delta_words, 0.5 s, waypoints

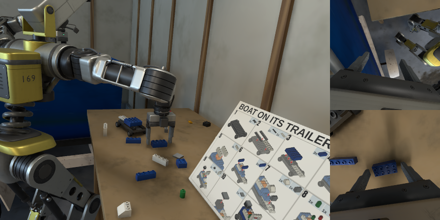R 10 395 911, 0 100 1, 95 0 33, 86. L -536 106 1230, 0 100 0, -3 0 -100, 86. Base. Camera 419, 2 27 96, 100 -9 0

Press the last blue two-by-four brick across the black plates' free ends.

R down 2 ccw 1 close 40 L down 1 B500500500
